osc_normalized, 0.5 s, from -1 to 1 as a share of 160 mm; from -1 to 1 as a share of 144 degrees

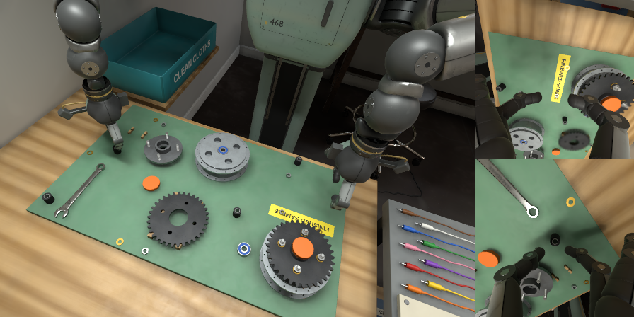R 474 -375 67, 0 0 -100, -59 -80 0, 32, tips 0 -26 145, 23 103 129, 0 24 147, -23 102 129. L 463 203 144, -1 -1 -100, 100 9 -1, 37, tips 0 29 129, 23 -102 130, 0 -26 131, -23 -102 129. Base. Camera 869 65 626, -64 -15 -76, -34 94 10

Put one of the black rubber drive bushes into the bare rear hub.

[0.006, -0.001, -0.005, 0.000, 0.000, 0.000, 0.49, 0.000, 0.000, 0.000, 0.000, 0.000, 0.000, 0.000, 0.000, 0.000, 0.000, 0.000, 0.000, 0.007, 0.027, 0.005, 0.000, 0.000, 0.000, 0.37, 0.000, 0.012, 0.018, 0.000, 0.000, 0.000, 0.000, -0.023, 0.016, 0.000, 0.000, 0.000, 0.000, 0.000, 0.000]
